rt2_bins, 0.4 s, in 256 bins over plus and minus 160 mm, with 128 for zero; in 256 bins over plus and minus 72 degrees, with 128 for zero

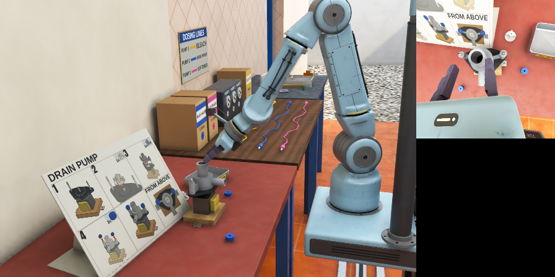R 478 124 204, 73 12 -67, 17 -99 0, 52. Base. Camera 51 1283 643, 33 -89 -30, -94 -33 -5

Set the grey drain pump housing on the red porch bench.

0 130 126 130 128 126 130 71 128 128 128
